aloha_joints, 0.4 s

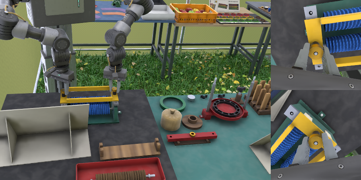R joints 86 17 -110 104 -70 -9 49, 458 -124 157, 0 0 -100, -79 -62 0, 27. L joints 95 9 -128 87 -53 7 -50, 539 123 157, 0 0 -100, -63 -78 0, 27. Torso joints 877. Base. Camera 1658 -414 957, -72 43 -54, 47 88 7
[1.660, 0.157, -2.233, 1.524, -0.924, 0.117, -0.870, 0.24, 1.499, 0.292, -1.924, 1.820, -1.224, -0.158, 0.848, 0.24, 0.877, 0.000, 0.000, 0.000]

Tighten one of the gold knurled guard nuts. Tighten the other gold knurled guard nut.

[1.661, 0.159, -2.235, 1.524, -0.924, 0.119, -1.504, 0.00, 1.501, 0.292, -1.927, 1.821, -1.221, -0.156, 1.484, 0.00, 0.877, 0.000, 0.000, 0.000]
